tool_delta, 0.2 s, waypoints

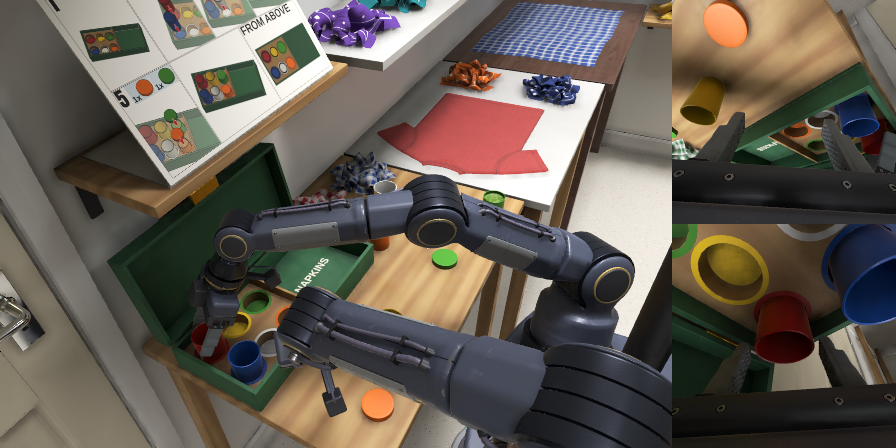R -298 718 581, -44 88 -17, 36 0 -93, 69. L -80 658 482, -8 88 46, -98 1 -19, 78. Base. Camera 802, -5 64 77, 100 8 0

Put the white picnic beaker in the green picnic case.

R499495464500500501505 L500500500500500500500 B500500500
